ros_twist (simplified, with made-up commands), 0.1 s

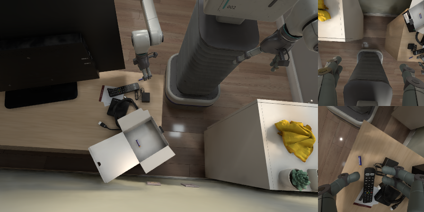R 279 -426 113, 15 8 -99, 86 49 17, 43, tips 0 -31 131, 12 29 131, -12 29 131. L 381 -5 446, 0 0 -100, 0 -100 0, 126, tips 0 75 145, 12 -74 147, -12 -74 147. Camera 758 -394 967, -33 7 -94, -5 99 9

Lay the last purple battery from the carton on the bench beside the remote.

right_twist: {linear: {x: 0.163, y: 0.114, z: 0.126}, angular: {x: -0.04, y: 0.16, z: 0.17}}
right_gripper: {position: 0.050}
right_thumb: {thumb_x: 0.000, thumb_y: 0.000, thumb_z: 0.000}
right_index: {index_x: 0.000, index_y: 0.000, index_z: 0.000}
right_middle: {middle_x: 0.000, middle_y: 0.000, middle_z: 0.000}
left_twist: {linear: {x: 0.000, y: 0.000, z: 0.000}, angular: {x: 0.00, y: 0.00, z: 0.00}}
left_gripper: {position: 0.126}
left_thumb: {thumb_x: 0.000, thumb_y: 0.000, thumb_z: 0.000}
left_index: {index_x: 0.000, index_y: 0.000, index_z: 0.000}
left_middle: {middle_x: 0.000, middle_y: 0.000, middle_z: 0.000}
